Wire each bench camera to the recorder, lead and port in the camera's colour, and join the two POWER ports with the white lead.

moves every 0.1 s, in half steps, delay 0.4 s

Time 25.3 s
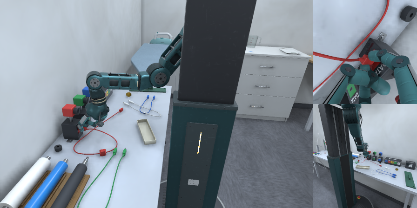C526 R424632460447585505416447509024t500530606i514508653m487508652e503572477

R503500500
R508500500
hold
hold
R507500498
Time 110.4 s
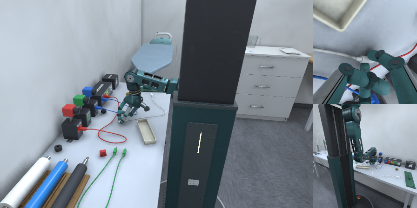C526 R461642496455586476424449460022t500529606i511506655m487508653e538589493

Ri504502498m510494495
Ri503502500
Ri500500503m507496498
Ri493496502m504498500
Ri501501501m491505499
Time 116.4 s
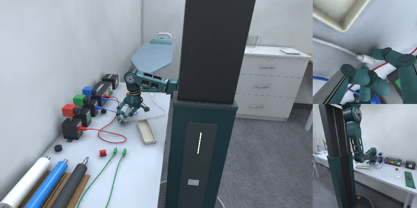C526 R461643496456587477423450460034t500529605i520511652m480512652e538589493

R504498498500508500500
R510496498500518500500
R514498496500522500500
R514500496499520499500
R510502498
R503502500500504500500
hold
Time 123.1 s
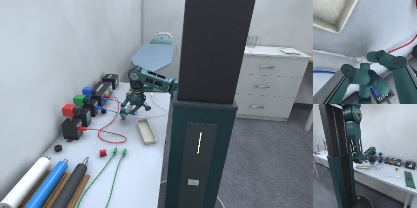C526 R463636498448584484421446471019t500529607i511506652m490506651e543589492

R463462593494548516500
R468478581491544510500
R475486561492534506500
R488494535496520502500
hold
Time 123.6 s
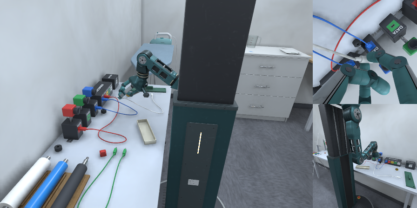C526 R456613516426567502434427485019t500529607i511506652m490506651e543589494

hold
hold
hold
B501500500
B507500500
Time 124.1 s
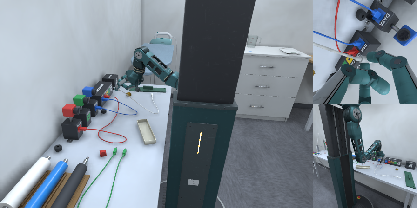C526 R452610527425565514435424502019t500529607i511506652m490506651e539589496

B519500500
B534500500
R500500508499500501500 B547500500
B556500499
B563500499
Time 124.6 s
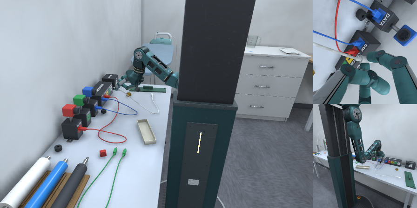C526 R452610528425565514435424502019t500529607i511506652m490506651e539589499

B565500500
R500500497 B565500500
B561500500
B554500500
B544500500
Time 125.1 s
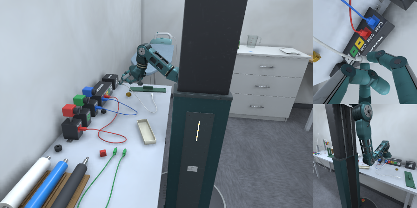C526 R455610555425564514435424502019t500529607i511506652m490506651e542589527

B531500500
B516500500
hold
hold
hold
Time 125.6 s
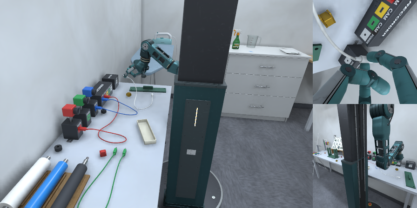C526 R458610583425564514435424502019t500529607i511506652m490506651e545589553

hold
hold
hold
R487518502498500493500
R473536503494500486500
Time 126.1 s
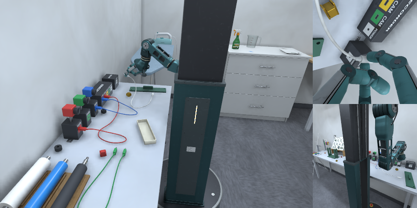C526 R458610583425564514435424502019t500529607i511506652m490506651e545589554

R455548505490500481500
R448550510490500478500
R452540508493498481500
R466528505495500485500
R483514501497500492500
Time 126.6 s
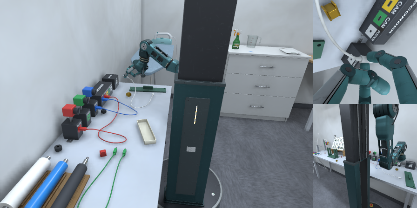C526 R454615584429569512431428504019t500529607i511506652m490506651e538587556

hold
hold
hold
R495510493498500496500
R489522485497500489500
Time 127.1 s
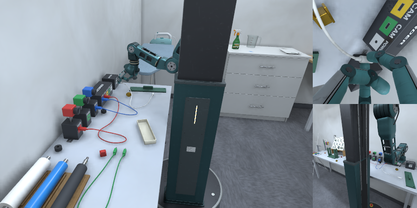C526 R446623586438578508422438507019t500529607i511506652m490506651e528583560

R482532478496500483500
R479536479496500480500
R478528483496500486500
R480518493497500492500
R483508498
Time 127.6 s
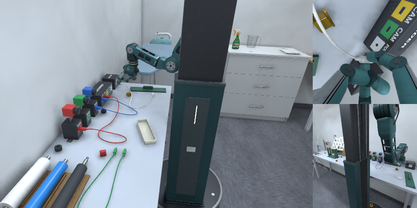C526 R445626584442581507419442508019t500529607i511506652m490506651e524582560

R487504499
R489500501
R489500501
R487498502
R489500501
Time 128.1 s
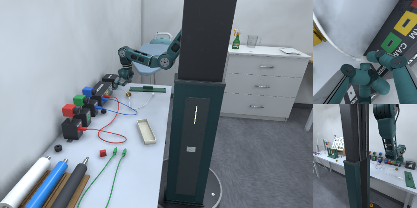C526 R440632581450586505414449510019t500529607i511506652m490506651e516578561

R490498502496500502500
R490496502492500500500
R487496502484500499500
R486496504479500500500
R486496506470500500500
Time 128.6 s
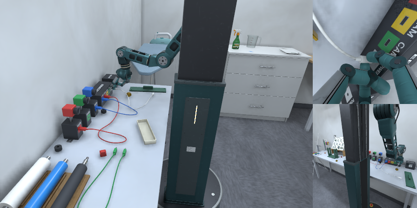C526 R437632581450586505414450510019t500529607i511506652m489506651e514576561

R486496506465500501500
R486496506472500502500
R486498504
R487500496519500503500
R487500491550498504500
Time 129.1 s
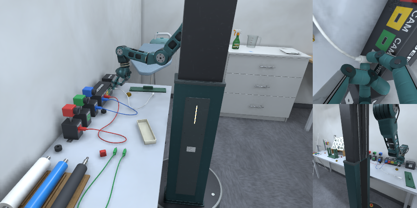C526 R437632582451587492414453518019t500529607i510506652m489506651e511573566

R487502488570498506500
R487502488573500506500
R487500491558500507500
R490498494536500505500
R490496499503498503500
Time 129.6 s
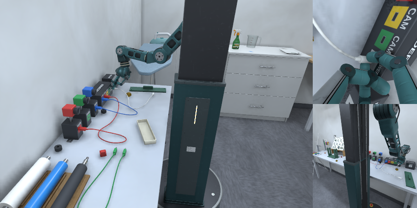C526 R436632582451587499413452513019t500529607i510506652m489506651e512575562

R490496505475498501500t500500499
R491494508457498500500t500500498
R491494508453498498500
R492496506467500500500
hold
